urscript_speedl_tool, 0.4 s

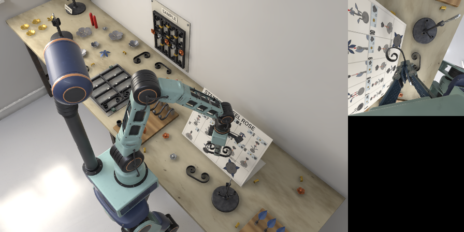R 191 1278 766, 0 100 -1, -31 -1 -95, 2. Base. Camera 1468, 0 80 60, 100 0 0

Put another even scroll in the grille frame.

speedl(in_tool([-0.237, -0.139, 0.002, -0.01, 0.01, -0.48]), a=5)
rq_move(255)
set_base([0.000, 0.000, 0.000])
